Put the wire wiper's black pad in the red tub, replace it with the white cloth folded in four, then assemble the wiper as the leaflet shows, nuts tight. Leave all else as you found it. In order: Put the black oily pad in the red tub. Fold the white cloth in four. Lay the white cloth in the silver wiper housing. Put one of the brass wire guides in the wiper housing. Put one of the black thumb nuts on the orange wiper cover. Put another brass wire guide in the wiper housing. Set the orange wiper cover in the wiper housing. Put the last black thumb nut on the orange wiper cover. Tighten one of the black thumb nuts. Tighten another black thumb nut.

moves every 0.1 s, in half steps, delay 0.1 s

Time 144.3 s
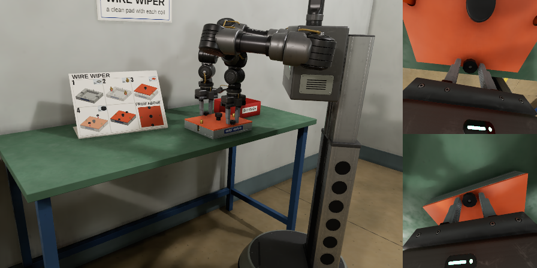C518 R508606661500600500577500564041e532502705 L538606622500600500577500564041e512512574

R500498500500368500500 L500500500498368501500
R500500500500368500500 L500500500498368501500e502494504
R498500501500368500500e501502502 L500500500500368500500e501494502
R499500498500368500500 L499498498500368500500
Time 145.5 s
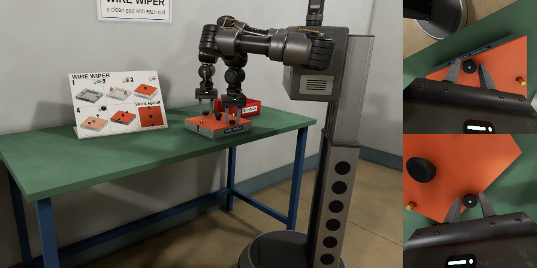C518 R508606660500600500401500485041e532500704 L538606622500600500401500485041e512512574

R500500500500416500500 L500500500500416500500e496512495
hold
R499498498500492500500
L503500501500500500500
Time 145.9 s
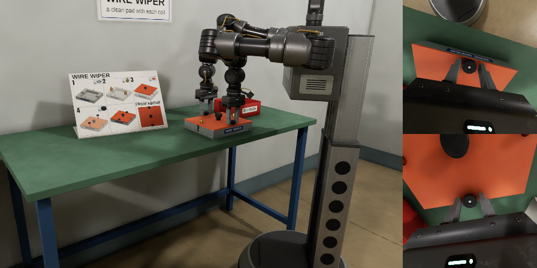C518 R508606660500600500426500433041e532498702 L538606622500600500426500433041e511515573

hold
L500498500
R500500500500502500460 L499498498500502500460
R502500499500504500500 L499500498500504500500
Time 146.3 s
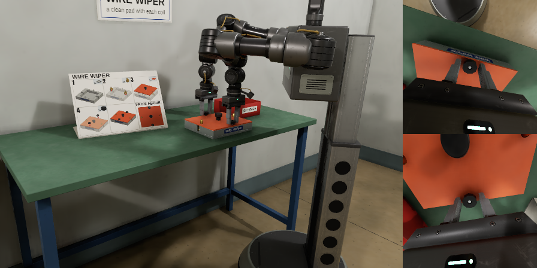C518 R508606660500600500426500433041e532498702 L539606622500600500426500433041e511515574

R500500500500530500500 L500500500500530500500
R500500500500572500500 L500500500500572500500
R498500501500608500500 L500500500500608500500
R498500501500624500500e503518512 L500500500500624500500e504474509
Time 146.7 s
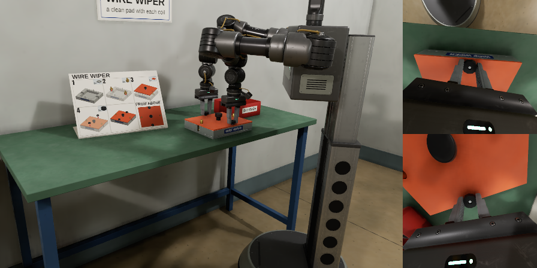C518 R508606660500600500410500457027e532499703 L539606622500600500410500457028e511514574

R500500500500628500500 L500500500500628500500
R500500500500628500500 L500500500500628500500
R501500502500628500500 L502500499500628500500e505476506
R501500502500628500500 L502500499500628500500
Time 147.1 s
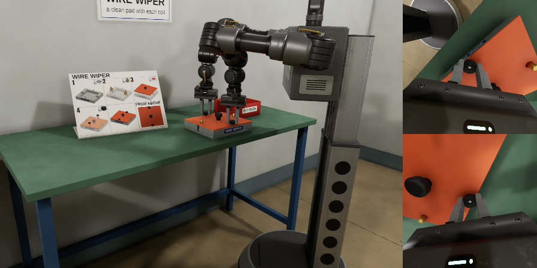C518 R507606660500600500407500538027e532503705 L538606622500600500407500538028e512510575

R503500501500628500500 L502500499500628500500
R503500501500628500500e502516508 L502500499500628500500e508474507
R503500501500626500500 L504500498499626498500
R503500501500626500500 L504500498500626500500
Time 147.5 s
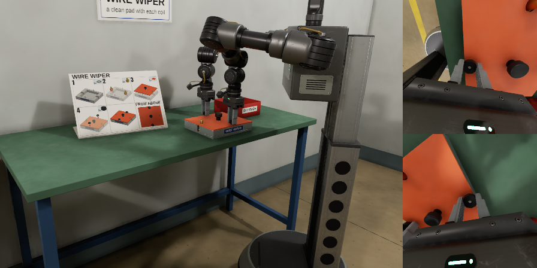C518 R507606661500600500466500594027e533507707 L538606623500600500466500594028e514505576

R504500500500628500500 L504500498500628500500e512472512
R504500500500628500500 L504500498500628500500
R504500500500626500500 L503500497500626500500e504494505
R504500498500626500500 L503500497500626500500
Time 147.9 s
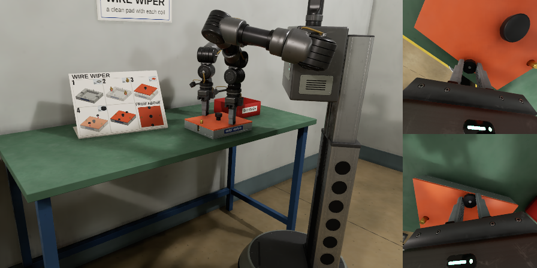C518 R507606661500600500547500588027e533511709 L538606623500600500547500588028e516500579

R505500497500626500500e500504500 L503500497500628500500e500502500
R505500497500628500500e498492496 L503500497500628500500e500504500
R505500496500626500500 L501500497500626500500
R505500496500626500500e500506500 L501500497500626500500e497506497
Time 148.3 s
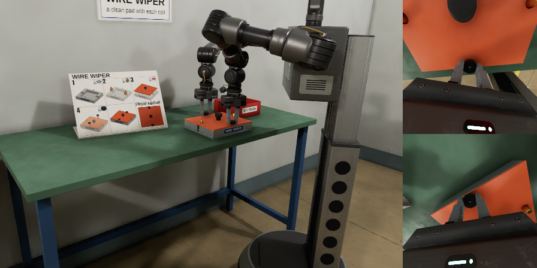C518 R507606661500600500597500524027e533512710 L538606623500600500597500525027e516500579

R503500497500626500500e498496496 L501500497500626500500
R502500495500626500500 L501500497500626500500e500500500
R502500495500626500500 L501500497500628500500e500504500
R502500495500626500500e498498496 L501500497500626500500
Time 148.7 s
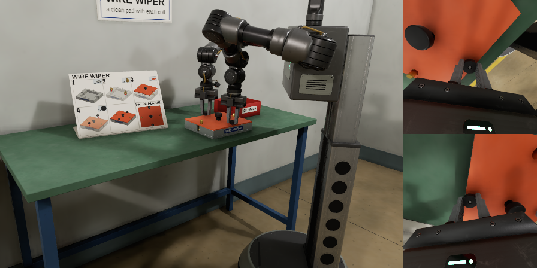C518 R508606661500600500583500445027e533512709 L539606623500600500583500445027e516499579

R500500496500602500500 L501500497500602500500
R500500496500558500500e497486495 L501500497500558500500
Le500502500
hold
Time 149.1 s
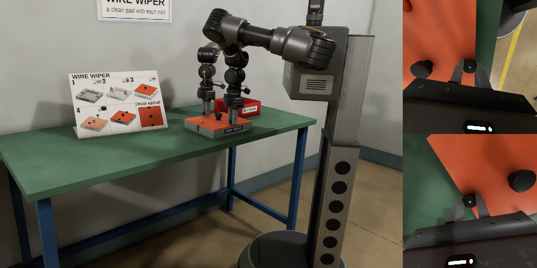C518 R508606661500600500541500409027e533512709 L539606623500600500541500409027e516499579

L501500497500500500500
hold
R500500496500498500514 L501500497500500500514
R500500496500496500500 L501500497500496500500
R500500496500486500500 L501500497500486500500
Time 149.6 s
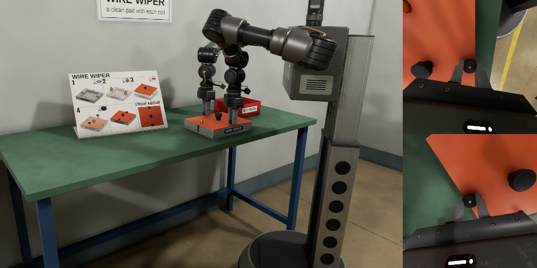C518 R508606661500600500541500409027e533511709 L539606623500600500540500409027e516499579

R500498500500446500500 L501500497500446500500
R500498500500404500500 L501500497500404500500
R500498500500374500500e498478490 L501500497500374500500
R500500500500368500500 L499500498500366500500
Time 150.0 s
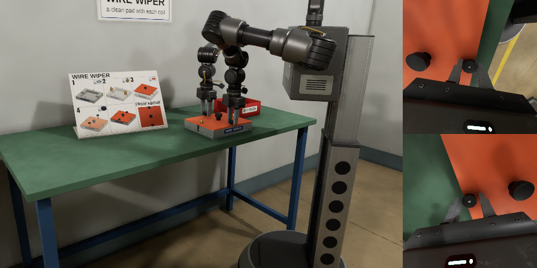C518 R508606661500600500566500425041e533510709 L539606622500600500566500425040e515501578

R500500500500368500500 L498500501500366500500
R500500500500368500500 L500500500500368500500
R500500500500366500500e497476488 L500500500498366501500
R499498503500366500500 L500500500498366501500
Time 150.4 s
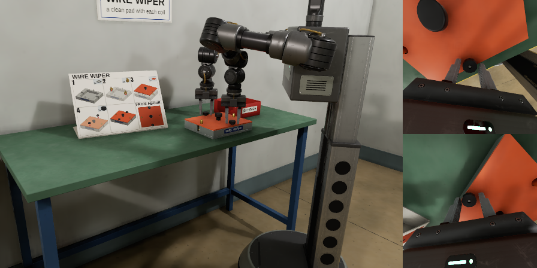C518 R508606660500600500600500503041e533507707 L539606622500600500600500503041e513507576

R498498501500366500500 L500500500500366500500
R500500500500366500500e498478490 L500500500500366500500e497522493
R500500500500368500500 L500500500500368500500
R499500498498368501500e499488494 L500500500500368500500e501498502
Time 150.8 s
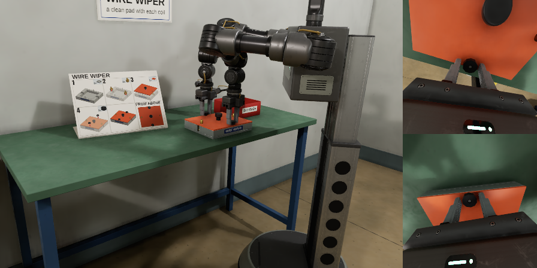C518 R508606661500600500562499579041e532502705 L539606622500600500562500579041e512512574

R499500498498368501500e501500502 L502500499500368500500
R500498500500368500500 L500498500498366501500
R500500500500368500500e500500500 L500500500500366500500e501500502
R499500498500366500500 L500500500500368500500e501490502
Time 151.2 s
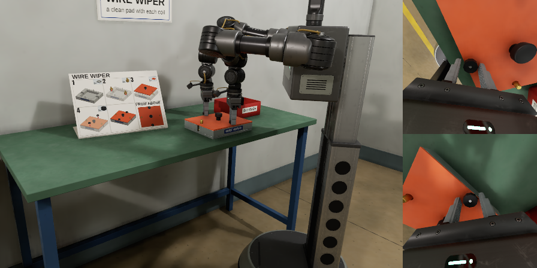C518 R508606661500600500480500598041e532501704 L539606622500600500479500598041e512513574

R500500500500368500500e501500502 L501500497500368500500
R500498500500368500500e502504504 L502500499500368500500e502496504
R502500499500368500500 L500500500500368500500
R500500500500374500500 L498498501500376500500e503502503
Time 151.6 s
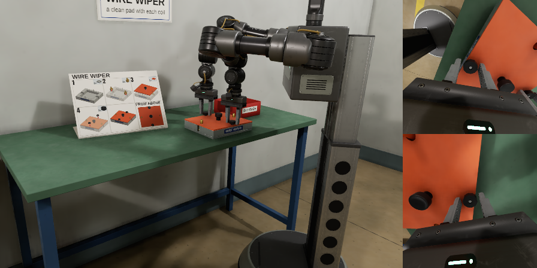C518 R508606660500600500412500547041e532501704 L539606622500600500412500547041e512513574

R502500499500414500500 L500500500500414500500
R501500497500460500500 L499500498500460500500
hold
hold
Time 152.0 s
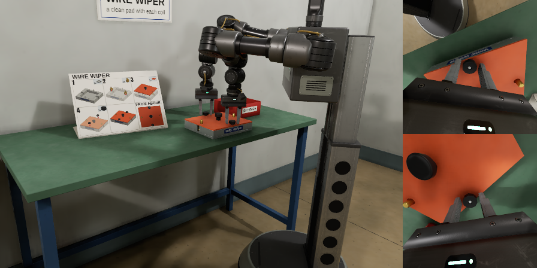C518 R508606660500600500401500490041e532499703 L538606622500600500401500490041e512513574

hold
R500500500500504500460 L500500500500504500460
R500498500500514500500 L500500500500514500500
R500498500500554500500 L500500500500552500500
R500500500500596500500 L502500499500596500500
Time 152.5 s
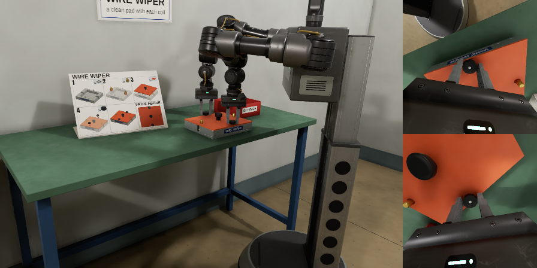C518 R508606660500600500400500492029e532500703 L538606622500600500400500493030e512513574

R500500500500626500500 L502500499500626500500e507474510
R501500502500632500500 L502500499500632500500
R501500502500632500500 L502500499500632500500
R503500501500634500500e503520512 L502500499500634500500
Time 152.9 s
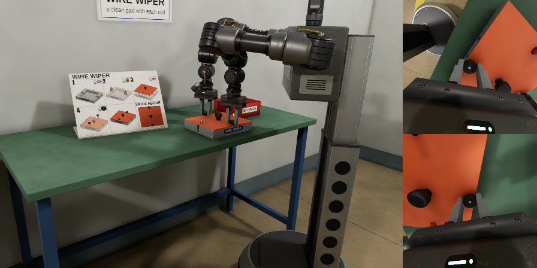C518 R507606660500600500419500559029e532503705 L538606622500600500419500559029e512509575

R503500501500634500500 L504500498500634500500
R503500501500632500500 L504500498500634500500e510472511
R504500500500634500500 L504500498500634500500
R504500500500634500500 L504500498500634500500
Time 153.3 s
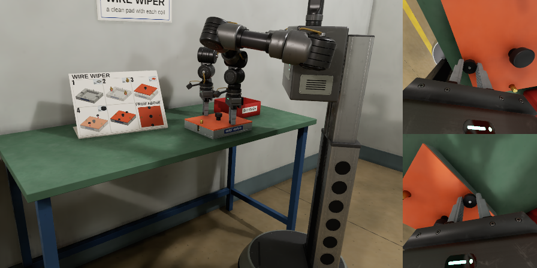C518 R507606661500600500494500600029e533507707 L538606623500600500494500600029e514505577

R504500500500632500500e503518507 L504500498500632500500e513470514
R504500498500632500500 L503500497500634500500e504490505
R505500497500632500500 L503500497500634500500
R505500497500634500500 L503500497500634500500e499498498
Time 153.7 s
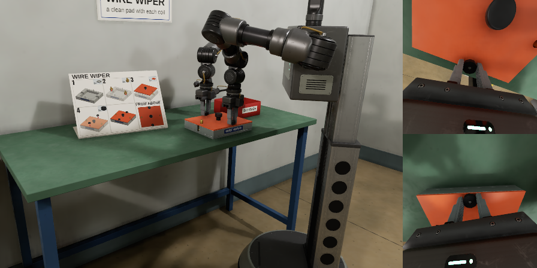C518 R507607661500600500573500569029e533511709 L538606623500600500572500569029e516500579

R505500496500634500500e500502500 L503500497500634500500e499502498
R503500497500634500500 L502500495500634500500
R503500497500632500500e500502500 L500500496500632500500e496506495
R502500495500632500500e498496496 L500500496500634500500
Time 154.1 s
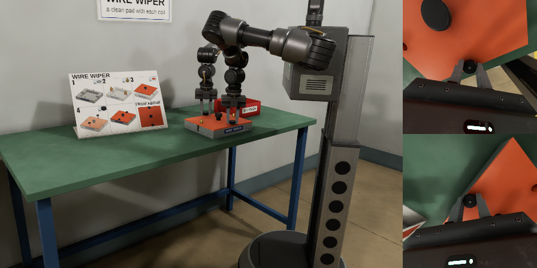C518 R508607661500600500599500488029e533513709 L539606623500600500599500488029e516500579

R502500495500634500500e498492496 L500500496500634500500e499498498
R502500495500624500500 L500500496500624500500e499504498
R500500496500584500500 L498500496500584500500
hold
